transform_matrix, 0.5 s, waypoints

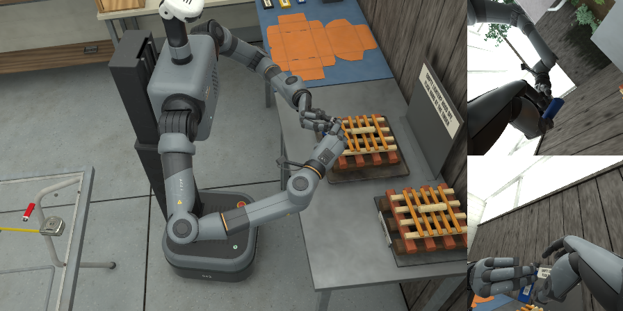R 519 -155 1138, 16 90 -40, 62 22 75, 43, tips 16 6 124, 27 87 125, 6 44 75, -13 40 66. L 515 -109 1125, 87 -48 13, 49 86 -12, 6, tips 17 -32 123, 24 -55 125, 6 -55 124, -14 -43 56. Base. Camera 430 -1026 2100, -16 61 -77, 99 14 -9
right matrix: -0.766 0.622 0.162 0.519 0.369 0.220 0.903 -0.155 0.526 0.752 -0.398 1.138; gripper: 0.043; thumb: 0.016 0.006 0.124; index: 0.027 0.087 0.125; middle: 0.006 0.044 0.075; ring: -0.013 0.040 0.066
left matrix: 0.053 0.491 0.869 0.515 -0.166 0.863 -0.477 -0.109 -0.985 -0.118 0.127 1.125; gripper: 0.006; thumb: 0.017 -0.032 0.123; index: 0.024 -0.055 0.125; middle: 0.006 -0.055 0.124; ring: -0.014 -0.043 0.056
base: 0.000 0.000 0.000

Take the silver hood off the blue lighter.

right matrix: -0.821 0.556 -0.128 0.523 0.307 0.619 0.723 -0.167 0.482 0.554 -0.679 1.161; gripper: 0.017; thumb: 0.017 0.023 0.124; index: 0.025 0.066 0.125; ring: -0.014 0.041 0.066
left matrix: 0.166 0.260 0.951 0.505 0.057 0.960 -0.273 -0.125 -0.984 0.100 0.145 1.129; gripper: 0.000; thumb: 0.022 -0.064 0.109; index: 0.022 -0.036 0.116; middle: 0.006 -0.040 0.115; ring: -0.013 -0.042 0.056
